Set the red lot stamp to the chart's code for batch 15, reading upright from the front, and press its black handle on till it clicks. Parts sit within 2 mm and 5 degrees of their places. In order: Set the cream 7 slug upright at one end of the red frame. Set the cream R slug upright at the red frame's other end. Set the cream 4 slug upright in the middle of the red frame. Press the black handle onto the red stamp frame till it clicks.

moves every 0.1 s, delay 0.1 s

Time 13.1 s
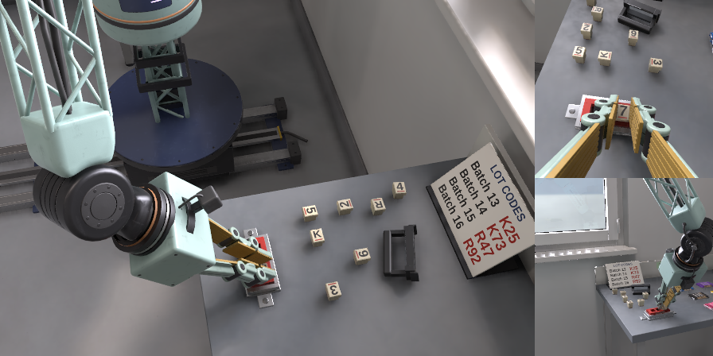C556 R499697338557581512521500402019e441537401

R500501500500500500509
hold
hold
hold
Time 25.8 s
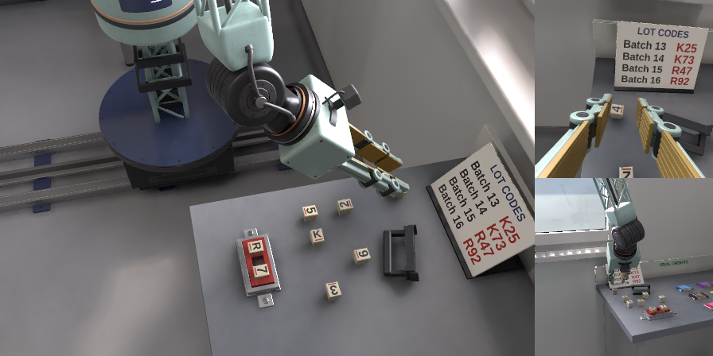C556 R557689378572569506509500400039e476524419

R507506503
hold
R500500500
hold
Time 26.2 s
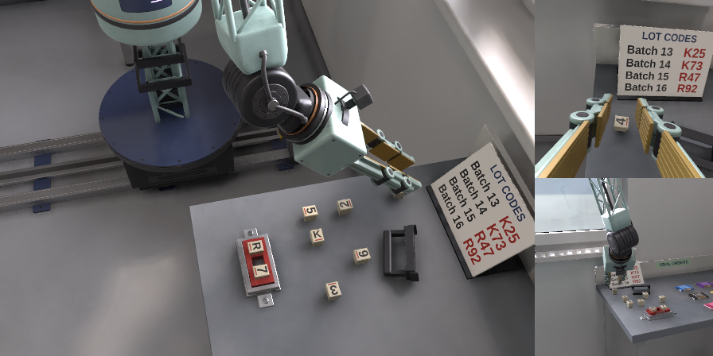C556 R562691380574567506508500400039e479527419

R500502500
R500508499
R499514499
R499517499500501499500
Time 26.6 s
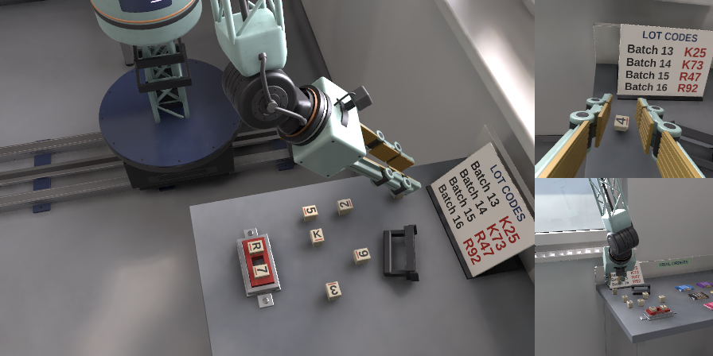C556 R562693380574567506508500400039e479528418

R499515500
R500510500
hold
hold
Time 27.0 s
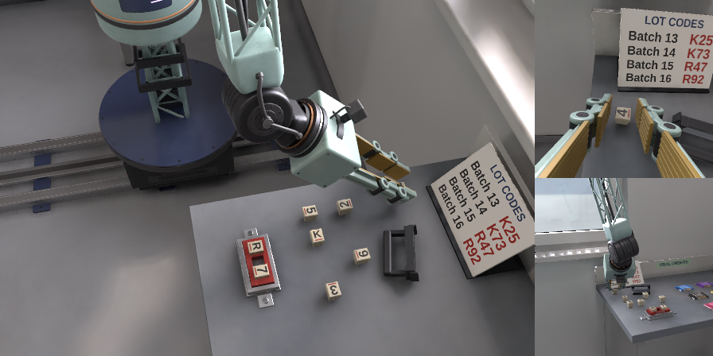C556 R561699380575566505507500400039e480533415

R500500499500500500480
hold
hold
hold
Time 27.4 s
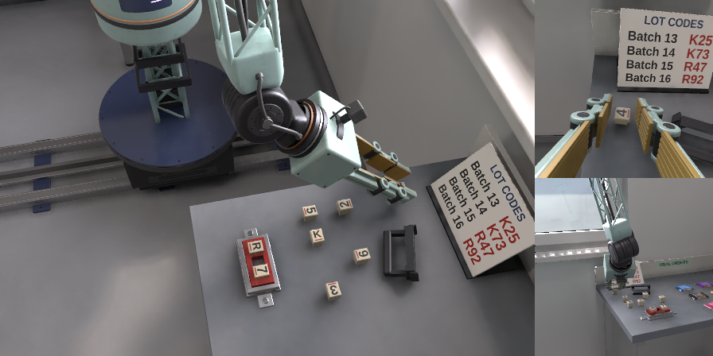C556 R561699380575566505507500400033e480533415

hold
hold
R500500500500500500494
hold
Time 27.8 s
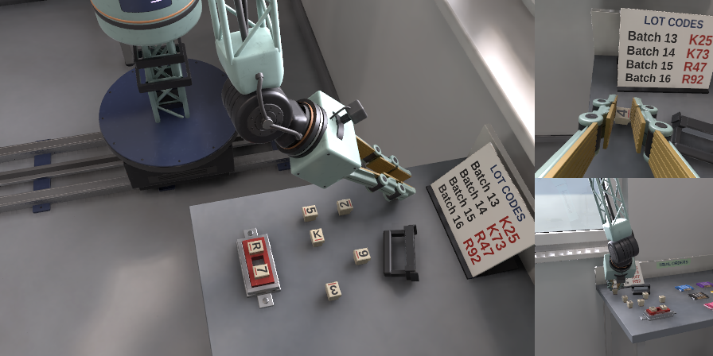C556 R561699380575566505507500400023e480533415

hold
R499491500
R498483499500502500500
R489476495500507501500
R480476489500512501500
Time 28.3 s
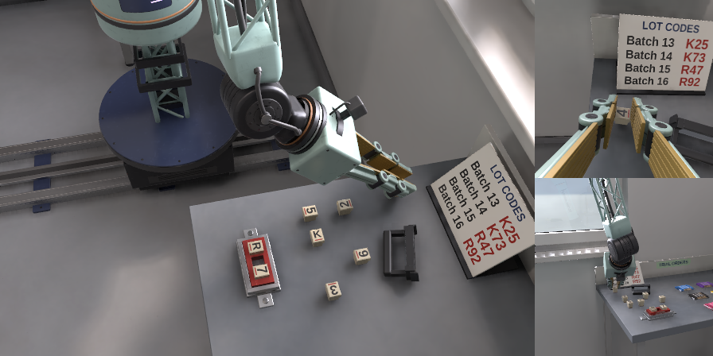C556 R561695379575566504506500400023e479530416

R474479486500516500500
R473487485500518500500
R473492484500518500500
R472493484500519501500
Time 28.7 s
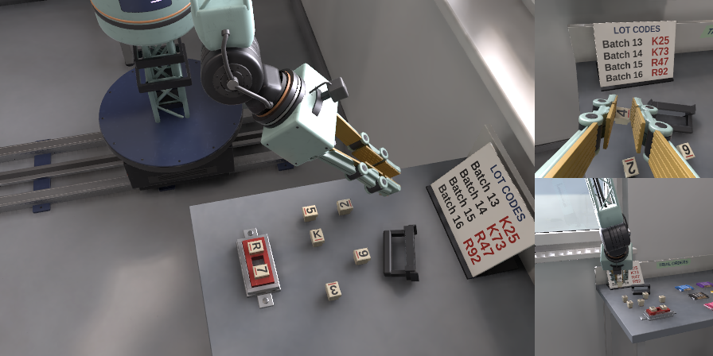C556 R551687374574566488484500401023e473520421

R471494484500519501500
R472495484500519501500
R472497484500519501500
R472498485500519501500
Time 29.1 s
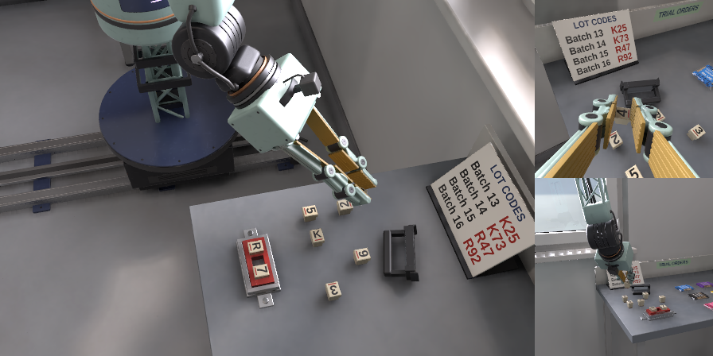C556 R538684367568566468457501410023e469514424

R472498484499520501500
R472499484499520501500
R472500484500519502500
R472500484500520502500
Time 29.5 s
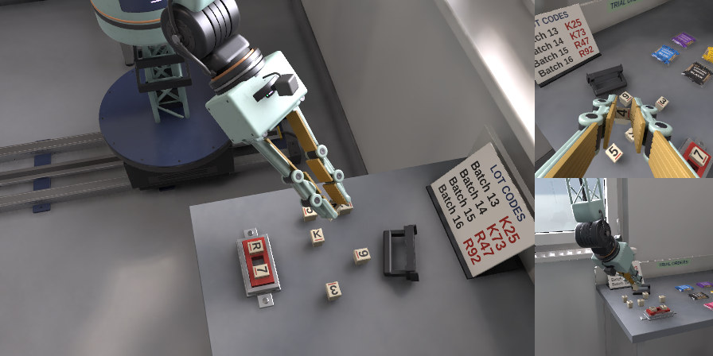C556 R526683360557566451434501425023e468512426

R473501484500520501500
R472501484499520501500
R472503484499520502500
R473504484499520502500
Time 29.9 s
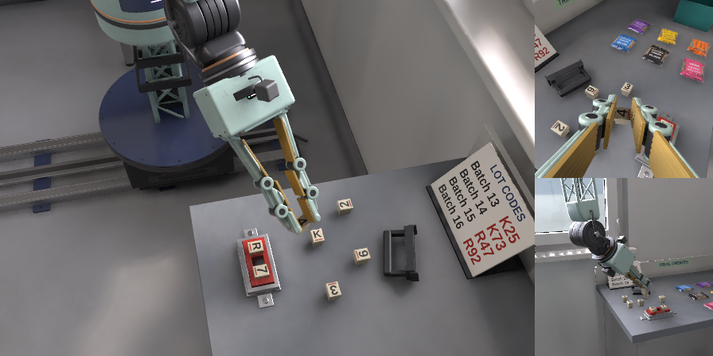C556 R514683353541567438416502445023e469511427

R473505485499520502500
R475507486499518501500
R482510489499514501500
R489514492500510501500
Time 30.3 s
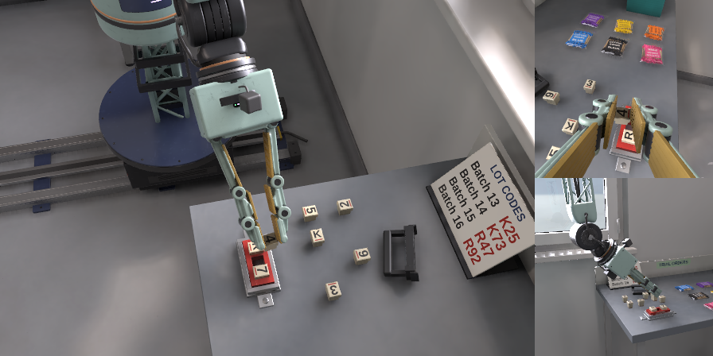C556 R502685347523567429405501470023e473513427

R496515496
R499513499499502501500
R501509500
hold
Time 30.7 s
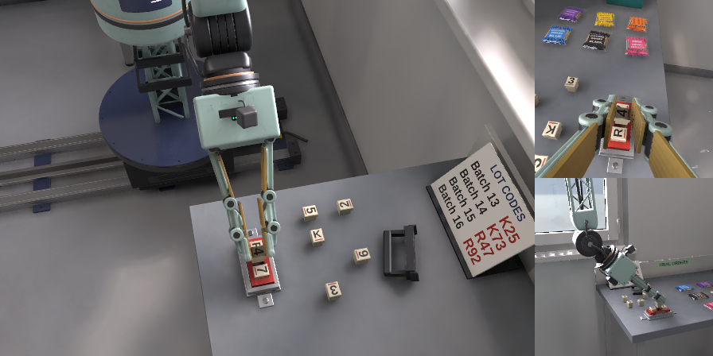C556 R498691344516567428402500478023e476518424

hold
hold
hold
hold
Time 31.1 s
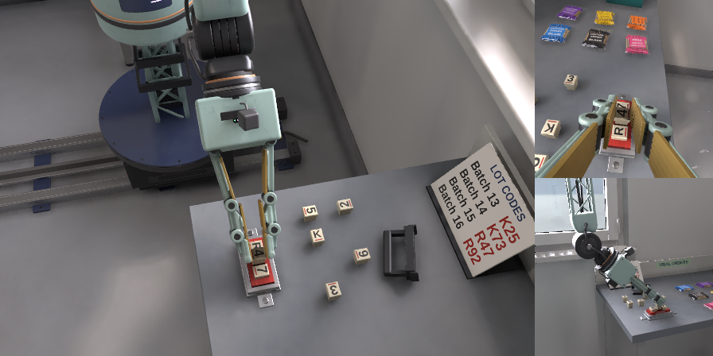C556 R499692344516567427402500478023e477519423

hold
R500501500
R500503500
R500505500
R500506500
R500506500
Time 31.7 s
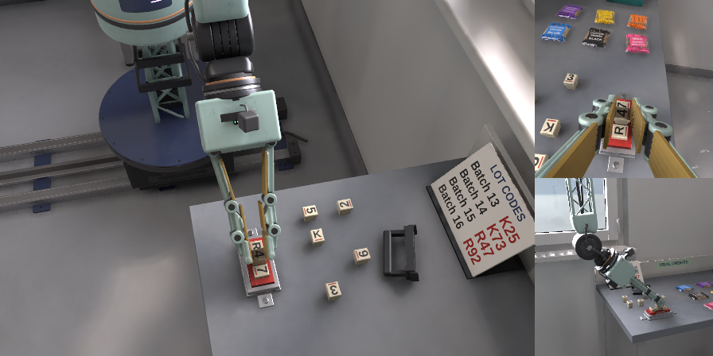C556 R499693344516567427402500478023e477520423

R500506500
R500506500
R500506500
R500504500
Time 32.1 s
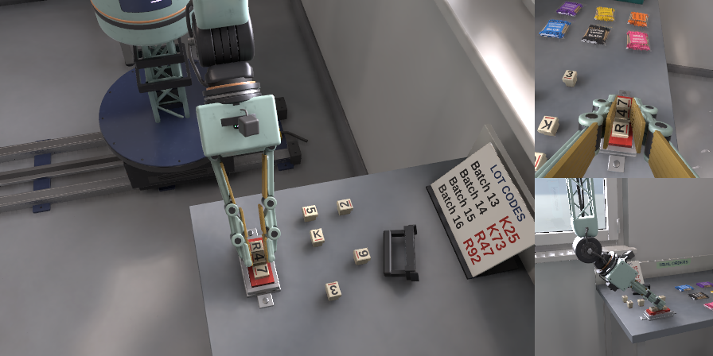C556 R499696344516567427402500478023e478522421

hold
hold
R500500500500500500510
R500500500500500499509
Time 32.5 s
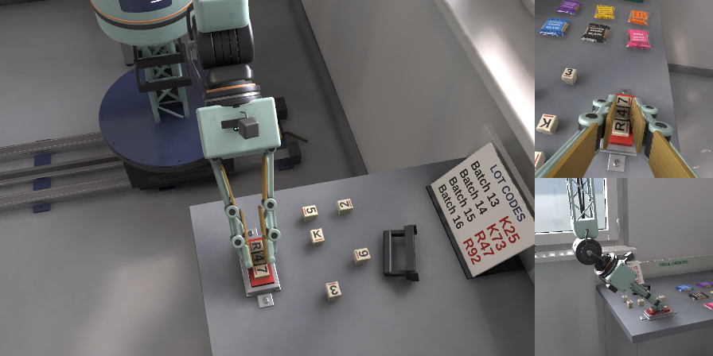C556 R499697344516567427402500478023e478523421

hold
hold
hold
hold
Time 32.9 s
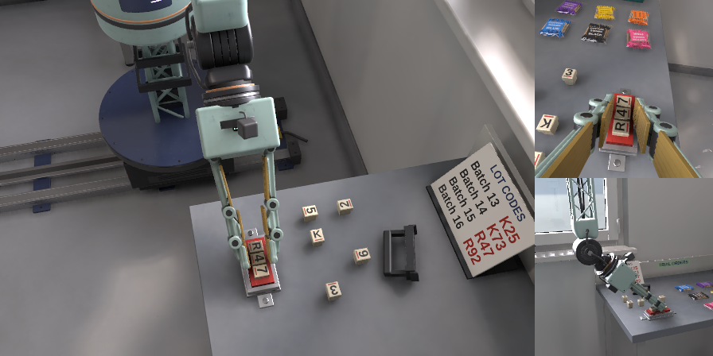C556 R499697344517567427402501478032e478523420

R501492500
R503484500500498500500
R511481501500493500500
R520485501500487500515
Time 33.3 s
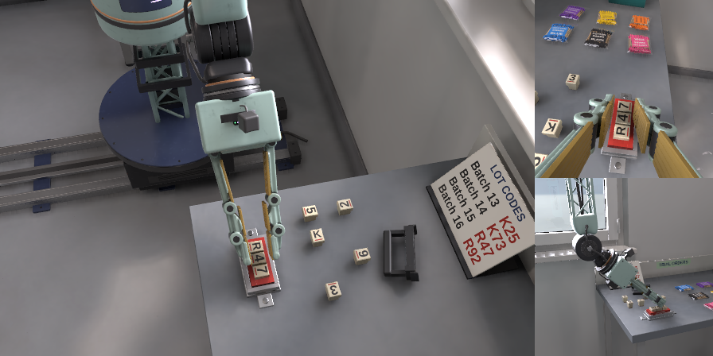C556 R500692345518566428403501476032e477520422

R527488501499483499500
R528492502499481499530
R529496501500481499500
R530496502500480498528
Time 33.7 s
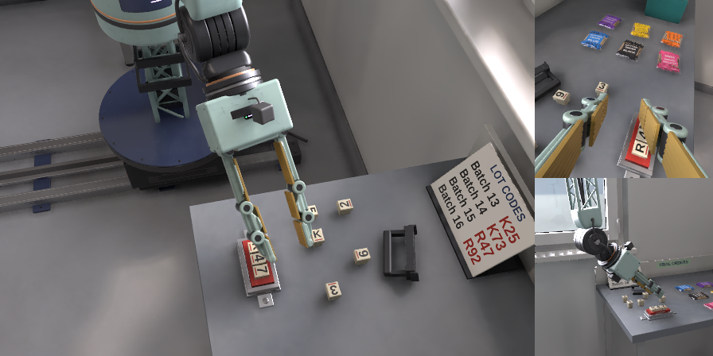C556 R511688345534566433411500454058e473516424

R529496503500480498500
R529498502500480498520
R529499502500480498500
R529500502500480497514
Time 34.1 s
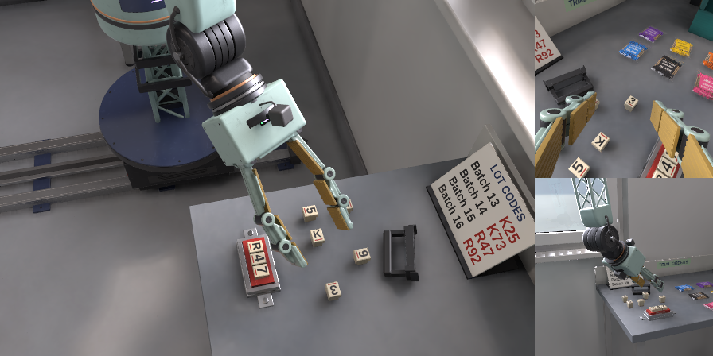C556 R524686346552565445427500432092e469517422

R528501503500480497500
R528502503500480498500
R529502502500481498500
R529502502500481498500
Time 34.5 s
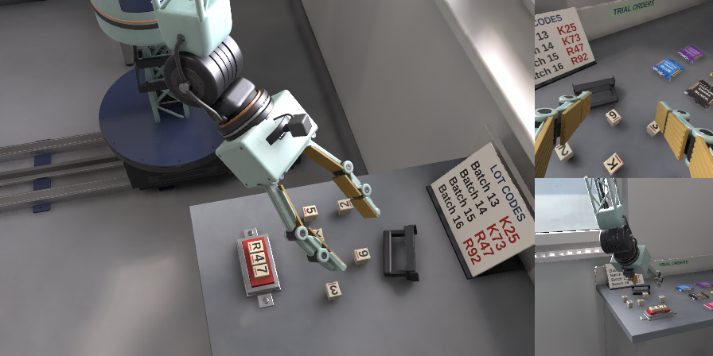C556 R536686347566564461449500414102e467520418

R528504503499481498500
R528505503499481498500
R527506503500482498500
R523508502500484499500
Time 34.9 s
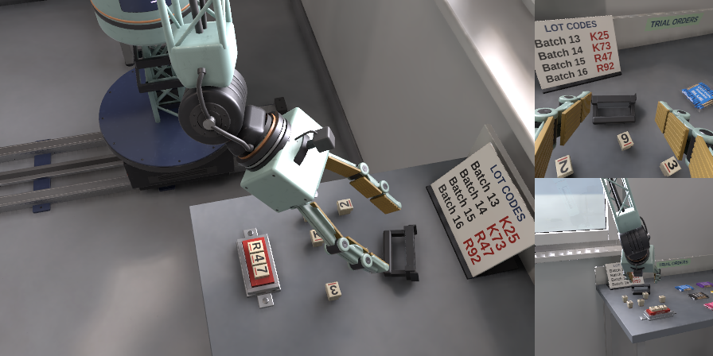C556 R549688348575563479474500404102e468527414

R516509502500489499500
R510510502500493498500
R505506501
hold
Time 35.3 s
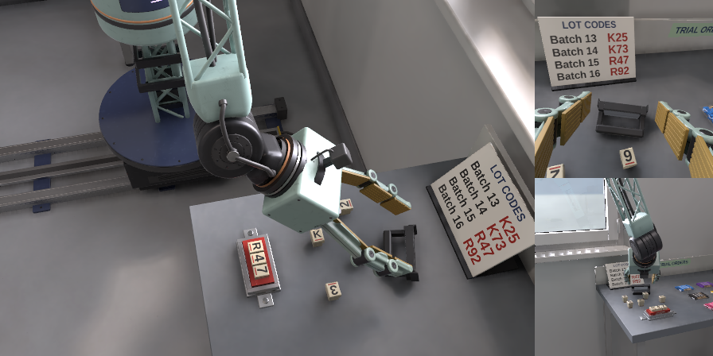C556 R555691349578562491488500401102e470534410

R500500500
hold
hold
hold
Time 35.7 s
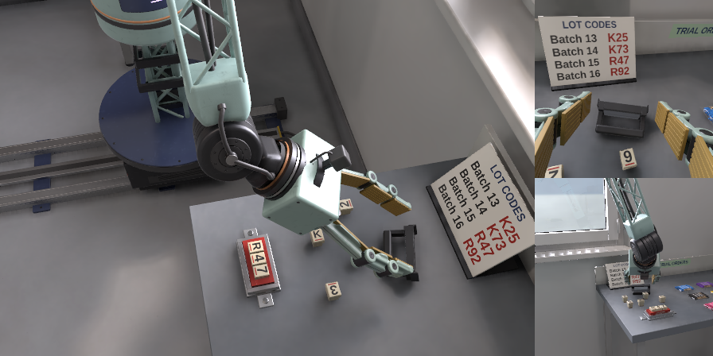C556 R555692349578562491488500401102e470536409

R500507500
R501514500
R501519499
R500520500
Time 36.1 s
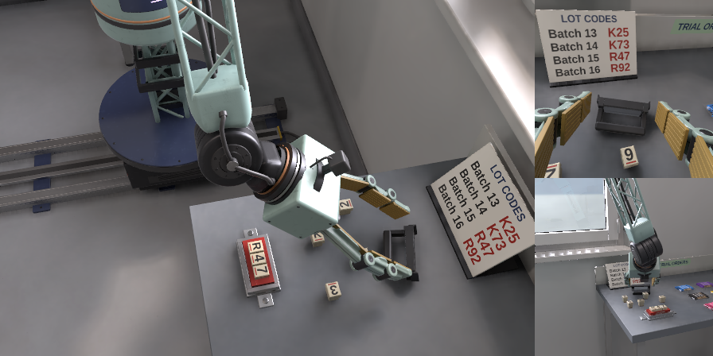C556 R555696349578562491488500401102e470538408

R500518500500500500500
R500514500
R500508500
hold
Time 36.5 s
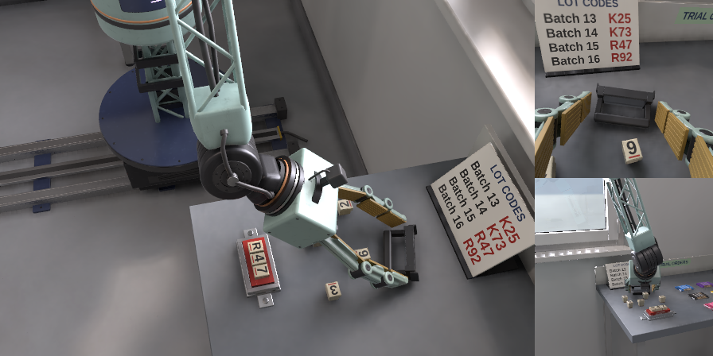C556 R555703349578562491489500401102e471544405

hold
R500499500500500500474
hold
hold
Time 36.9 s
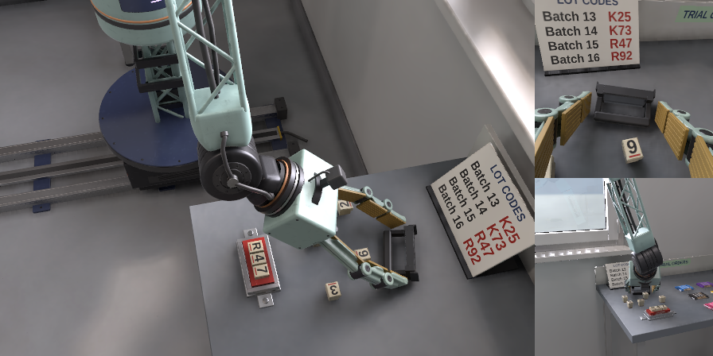C556 R555703349578561491489500401098e471545405

hold
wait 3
R500500500500500500490
hold
hold
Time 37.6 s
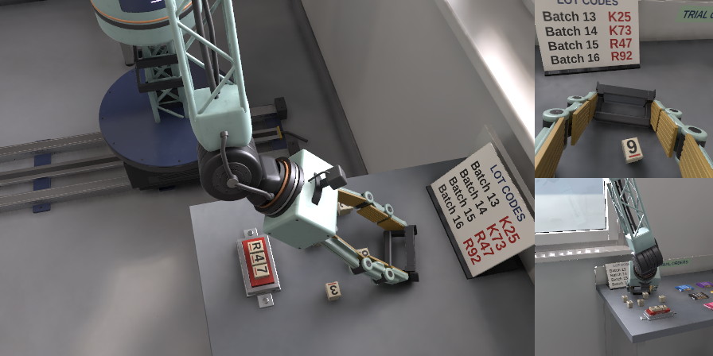C556 R555703349578561491489500401083e471545405

hold
hold
hold
R500491500
R499482500498500502500
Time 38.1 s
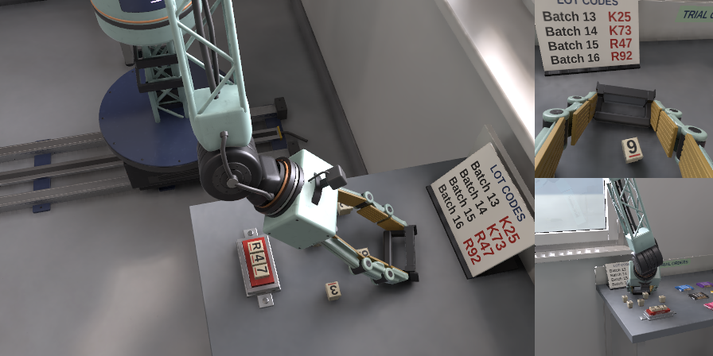C556 R555703349578561491489500401083e471545405

R493475500495501507500
R489474499492501512500
R486478499490501515500
R485484499490501517500
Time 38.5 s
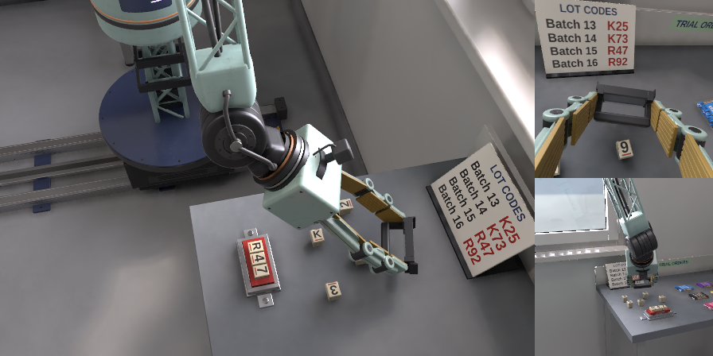C556 R552692348572568484488490401083e471533411

R485489499490501518500
R484490499490501519500
R484492499491501519500
R484493498491500519500
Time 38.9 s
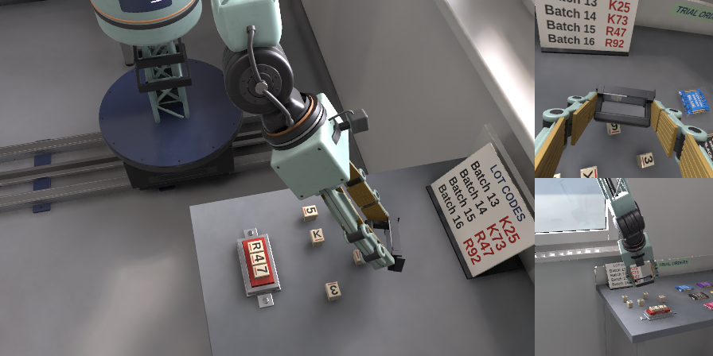C556 R545687348554580473492472404083e475519423

R484495498492500520500
R484495499493500520500
R483496499493500521500
R483496498493500521500
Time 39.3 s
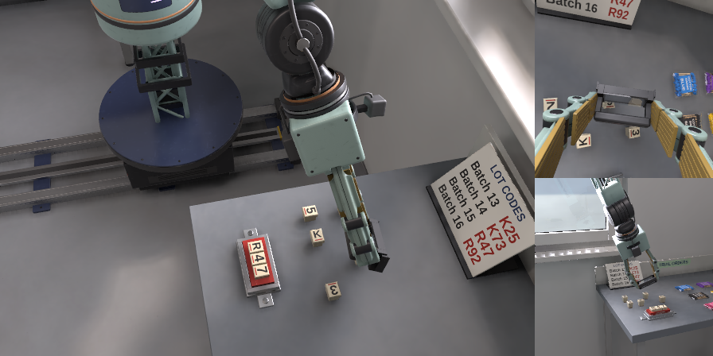C556 R538685347532588464502461408083e481511432

R484497499494500521500
R483497499496501521500
R483498499497501521500
R483498499497501521500
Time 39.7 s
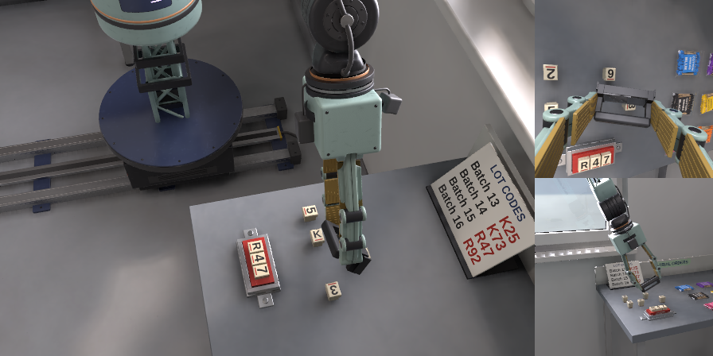C556 R531683346507590457515457411083e488510438

R483498498497501521500
R483499498498501521500
R483499498499502522500
R483500498500503521500
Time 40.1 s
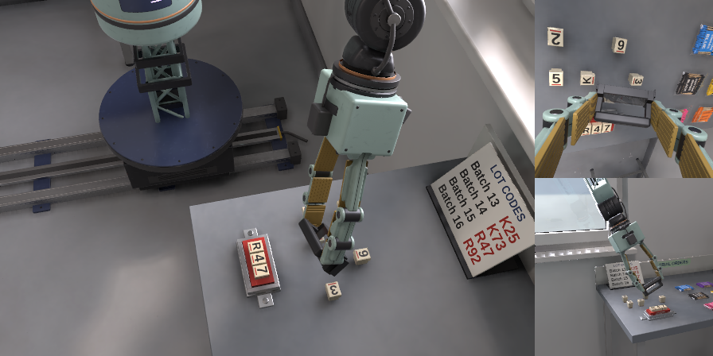C556 R523683345481587455527460412083e497513440

R483500498501503521500
R482501499502504521500
R483502499503505521500
R482502498504505520500
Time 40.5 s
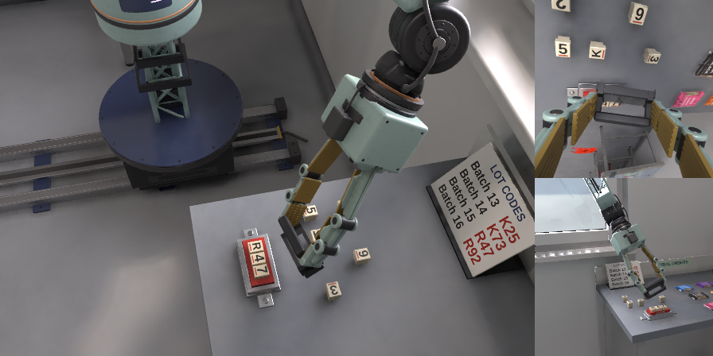C556 R516682345455579459532472410083e506523438

R482503498505506519500
R482504499505507519500
R483506499506507518500
R484506499506507516500
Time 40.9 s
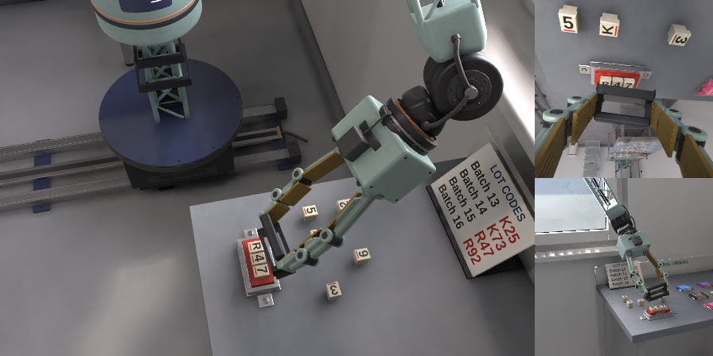C556 R508684344432568471529488405083e513538432

R487509499505506513500
R491513500504505509500
R496515500502502505500
R498514499
